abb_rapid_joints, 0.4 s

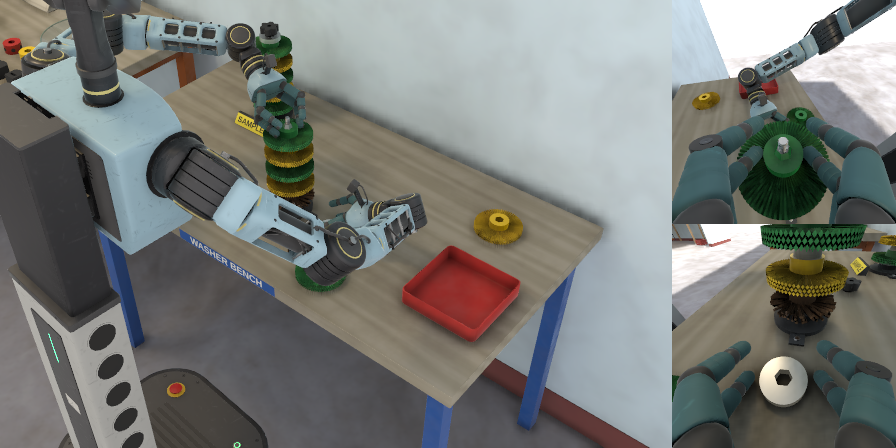R joints 37 31 -48 57 112 -82 -14, 468 -120 29, -23 85 -47, 97 25 -1, 68, tips 19 -42 131, 19 42 131, -19 41 131, -19 -41 131. L joints 79 42 -88 91 141 -55 14, 466 -3 240, -19 -86 -47, -98 22 0, 43, tips 18 31 131, 19 -28 131, -19 -32 131, -19 29 132. Torso joints 673. Base. Camera -528 -1114 1244, 54 53 -66, 69 -72 0
T_ROB_R: MoveAbsJ [37.5,31.4,-48.0,56.9,112.4,-82.1,-14.5], vmax, fine, tool0;
T_ROB_R: g_MoveTo 67.5;
T_ROB_R: Set_thumb [18.6,-42.0,130.9];
T_ROB_R: Set_index [18.6,41.7,131.0];
T_ROB_R: Set_middle [-18.6,41.5,130.9];
T_ROB_R: Set_ring [-18.6,-41.4,130.9];
T_ROB_L: MoveAbsJ [78.5,42.1,-88.0,91.3,140.7,-54.9,13.5], vmax, fine, tool0;
T_ROB_L: g_MoveTo 42.8;
T_ROB_L: Set_thumb [18.1,30.6,130.8];
T_ROB_L: Set_index [18.6,-28.4,131.2];
T_ROB_L: Set_middle [-18.6,-31.6,131.1];
T_ROB_L: Set_ring [-18.6,29.2,131.5];
Set_torso [673.2];
Set_base [0.0,0.0,0.0];

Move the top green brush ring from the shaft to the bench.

T_ROB_R: MoveAbsJ [37.6,31.3,-48.0,56.7,112.4,-82.2,-14.5], vmax, fine, tool0;
T_ROB_R: g_MoveTo 68.3;
T_ROB_R: Set_thumb [18.6,-42.5,130.8];
T_ROB_R: Set_index [18.6,42.1,131.0];
T_ROB_R: Set_middle [-18.6,41.3,130.9];
T_ROB_L: MoveAbsJ [78.3,42.1,-88.0,91.2,140.7,-54.9,13.1], vmax, fine, tool0;
T_ROB_L: g_MoveTo 27.6;
T_ROB_L: Set_thumb [18.1,21.5,129.3];
T_ROB_L: Set_index [18.6,-15.6,128.2];
T_ROB_L: Set_middle [-18.6,-17.9,128.2];
T_ROB_L: Set_ring [-18.6,15.7,128.0];
Set_base [-0.1,-0.2,0.0];
